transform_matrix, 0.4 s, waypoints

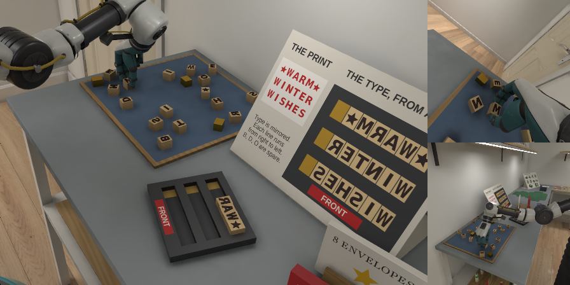R 642 -64 35, -1 0 -100, 27 96 0, 25, tips 15 25 125, 24 65 126, 6 64 126, -10 40 66, -21 39 60. Base. Camera -48 -895 635, 64 48 -60, 64 -77 6
matrix: -0.962 0.274 -0.005 0.642 0.274 0.962 0.002 -0.064 0.006 0.001 -1.000 0.035; gripper: 0.025; thumb: 0.015 0.025 0.125; index: 0.024 0.065 0.126; middle: 0.006 0.064 0.126; ring: -0.010 0.040 0.066; little: -0.021 0.039 0.060
base: 0.000 0.000 0.000

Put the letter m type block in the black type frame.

matrix: -0.962 0.274 -0.005 0.642 0.274 0.962 0.002 -0.063 0.006 0.000 -1.000 0.043; gripper: 0.008; thumb: 0.016 0.042 0.121; index: 0.023 0.057 0.124; middle: 0.006 0.059 0.123; ring: -0.010 0.040 0.062; little: -0.020 0.039 0.056
